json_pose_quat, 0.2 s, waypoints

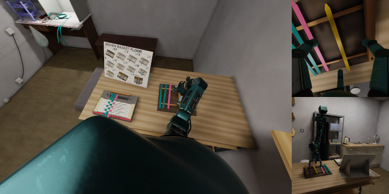R 575 160 70, 7 -2 -100, -18 -98 1, 128, tips 0 -72 153, 62 36 152, -62 36 153. Base. Head 44 58. Camera 79 48 766, 38 37 -85, 70 -71 0
{"arm": {"position": [0.575, 0.160, 0.070], "rotation": [0.007, 0.995, -0.092, 0.034], "gripper": 0.128, "thumb": [0.000, -0.072, 0.153], "index": [0.062, 0.036, 0.152], "middle": [-0.062, 0.036, 0.153]}, "base": [0.000, 0.000, 0.000], "head": [0.776, 1.016]}

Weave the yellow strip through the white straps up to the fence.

{"arm": {"position": [0.574, 0.158, 0.069], "rotation": [0.022, 0.998, -0.018, 0.055], "gripper": 0.110, "thumb": [0.000, -0.065, 0.153], "index": [0.052, 0.030, 0.152], "middle": [-0.052, 0.030, 0.153]}}
